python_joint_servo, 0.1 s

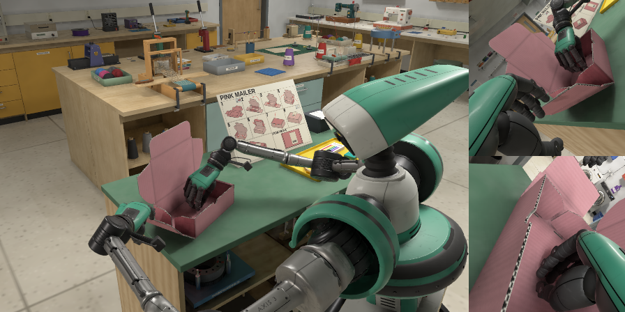R joints 72 24 -51 71 90 -69 -61, 616 -24 19, 18 16 -97, 0 99 17, 2, tips 14 39 123, 21 56 126, 4 57 125, -12 57 122, -28 59 110. L joints 57 72 -40 95 130 -53 -69, 559 262 109, 34 -37 -86, -30 83 -48, 45, tips 15 -21 124, 20 -92 126, 4 -72 125, -12 -73 122, -27 -80 110. Torso joints 194. Base. Camera -133 835 734, 52 -74 -43, -82 -58 0
right.servo_j([1.259, 0.417, -0.893, 1.234, 1.569, -1.212, -1.072])
right.gripper.move(0.002)
right.move_thumb(0.014, 0.039, 0.123)
right.move_index(0.021, 0.056, 0.126)
right.move_middle(0.004, 0.057, 0.125)
right.move_ring(-0.012, 0.057, 0.122)
right.move_little(-0.028, 0.059, 0.110)
left.servo_j([0.991, 1.257, -0.702, 1.664, 2.269, -0.927, -1.199])
left.gripper.move(0.045)
left.move_thumb(0.015, -0.021, 0.124)
left.move_index(0.020, -0.092, 0.126)
left.move_middle(0.004, -0.072, 0.125)
left.move_ring(-0.012, -0.073, 0.122)
left.move_little(-0.027, -0.080, 0.110)
torso.move(0.194)
base.move(0.000, 0.000, 0.000)

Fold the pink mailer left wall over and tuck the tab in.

right.servo_j([1.245, 0.411, -0.899, 1.204, 1.569, -1.209, -1.097])
right.gripper.move(0.025)
right.move_thumb(0.017, 0.017, 0.127)
right.move_index(0.021, 0.057, 0.125)
right.move_middle(0.004, 0.056, 0.124)
left.servo_j([0.978, 1.239, -0.698, 1.650, 2.284, -0.924, -1.229])
left.gripper.move(0.041)
left.move_thumb(0.015, -0.024, 0.124)
left.move_index(0.021, -0.086, 0.125)
left.move_middle(0.004, -0.069, 0.125)
left.move_ring(-0.012, -0.069, 0.122)
left.move_little(-0.027, -0.076, 0.110)
torso.move(0.193)
